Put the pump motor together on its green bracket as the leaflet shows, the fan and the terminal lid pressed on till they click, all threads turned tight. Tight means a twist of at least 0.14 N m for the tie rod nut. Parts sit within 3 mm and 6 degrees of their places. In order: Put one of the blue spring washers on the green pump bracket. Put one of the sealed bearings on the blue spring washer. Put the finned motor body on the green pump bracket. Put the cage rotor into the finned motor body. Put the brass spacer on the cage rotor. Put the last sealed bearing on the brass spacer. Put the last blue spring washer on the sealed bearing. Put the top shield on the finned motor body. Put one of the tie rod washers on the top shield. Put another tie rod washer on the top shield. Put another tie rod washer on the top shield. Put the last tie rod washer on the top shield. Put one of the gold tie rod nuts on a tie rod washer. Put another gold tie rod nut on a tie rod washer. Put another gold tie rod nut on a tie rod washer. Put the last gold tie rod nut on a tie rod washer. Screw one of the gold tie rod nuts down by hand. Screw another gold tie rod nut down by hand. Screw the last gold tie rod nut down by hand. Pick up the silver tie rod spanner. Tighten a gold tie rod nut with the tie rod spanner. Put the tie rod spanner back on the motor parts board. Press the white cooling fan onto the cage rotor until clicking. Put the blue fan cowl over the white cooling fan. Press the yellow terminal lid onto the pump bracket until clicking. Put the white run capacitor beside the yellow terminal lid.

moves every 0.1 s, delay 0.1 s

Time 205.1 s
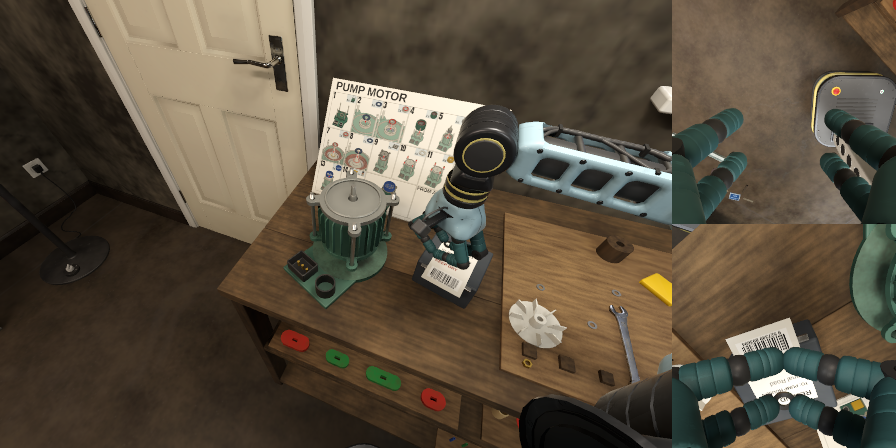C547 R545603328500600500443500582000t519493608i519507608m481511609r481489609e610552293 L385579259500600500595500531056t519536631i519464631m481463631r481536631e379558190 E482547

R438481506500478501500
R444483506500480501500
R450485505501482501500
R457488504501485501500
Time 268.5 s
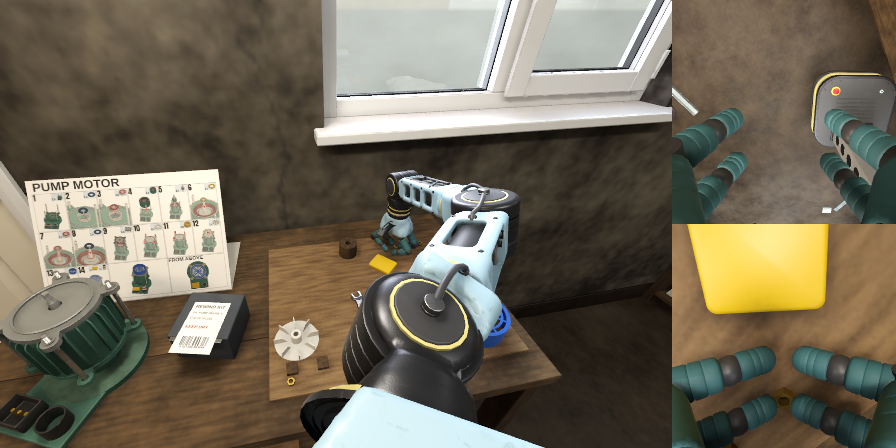C536 R540642411500600500422499562009t518488610i519513609m481512610r481488609e555565340 L408584154500600500532500595056t519536631i519464631m481463631r481536631e458563107 E429536

Rt500506500i500495500m500495500r500505500
Rt500505500i500495500m500500499r500501500
Rt500501499i500499499m500497498r500503498
Rt500500498i500499498m500496497r500503497
hold
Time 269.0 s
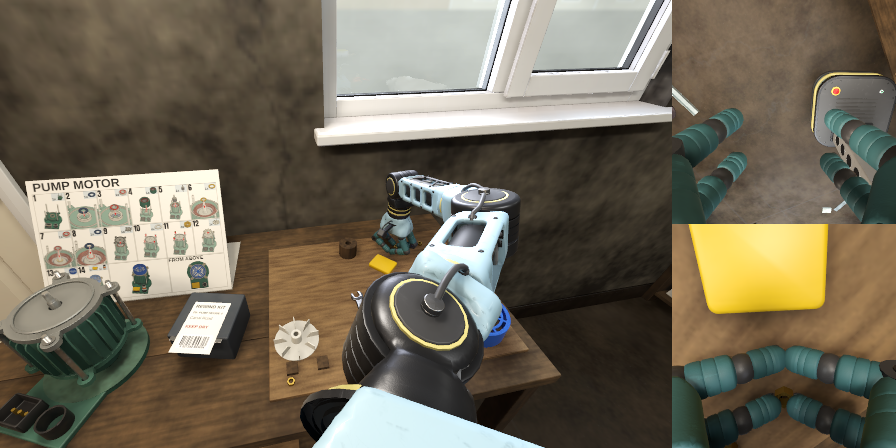C536 R540642411500600501422499562000t519494610i519508610m481509610r481490610e555565340 L408584154500600500532500595056t519536631i519464631m481463631r481536631e458563107 E429536

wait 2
E507500
E530501
E562501
E595501
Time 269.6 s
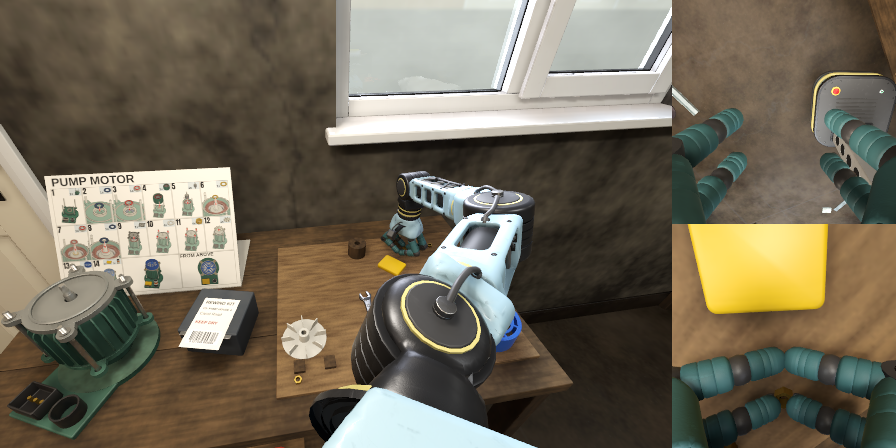C536 R552642408500600501426499567000t519494608i519507608m481509610r481490610e562565336 L403584160500600500538500592056t519536631i519464631m481463631r481536631e450562110 E433536

E620502
E632502
E629502
E612502
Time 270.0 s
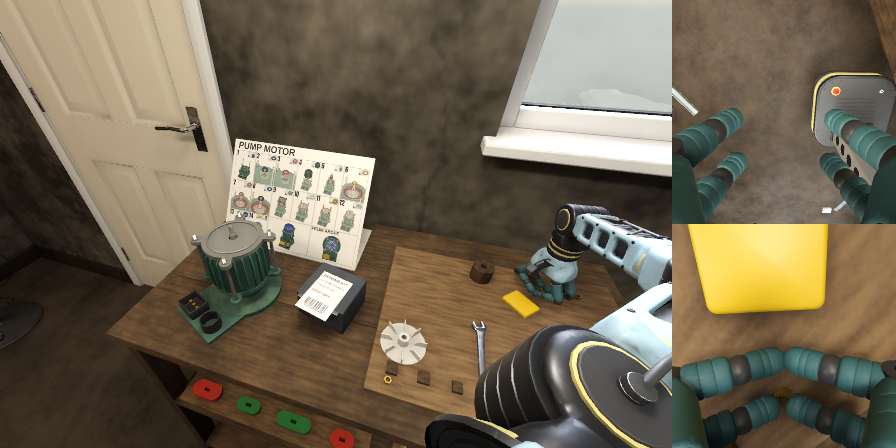C536 R633642361500600501467499594000t519494608i519507608m481509610r481490610e607565292 L382583215500600500578500562056t519536631i519464631m481463631r481536631e400562149 E462536

E581501
hold
hold
hold
